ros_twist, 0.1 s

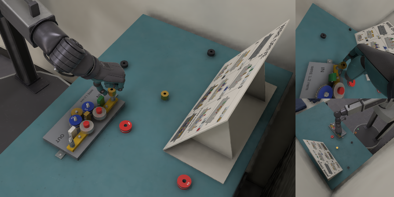R 689 45 76, 1 -1 -100, 35 94 -1, 10, tips 16 26 122, 15 69 123, 7 33 72, -8 29 67, -17 31 58. Base. Camera 1230 -417 890, -41 48 -77, 75 66 1

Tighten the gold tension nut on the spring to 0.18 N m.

twist: {linear: {x: 0.000, y: 0.000, z: 0.000}, angular: {x: 0.00, y: 0.00, z: 1.92}}
gripper: {position: 0.011}
thumb: {thumb_x: 0.000, thumb_y: 0.000, thumb_z: 0.000}
index: {index_x: 0.000, index_y: 0.000, index_z: 0.000}
middle: {middle_x: -0.005, middle_y: 0.010, middle_z: 0.053}
ring: {ring_x: -0.005, ring_y: 0.005, ring_z: 0.029}
little: {little_x: -0.001, little_y: 0.005, little_z: 0.037}
cmd_vel: {linear: {x: 0.000, y: 0.000}, angular: {z: 0.00}}
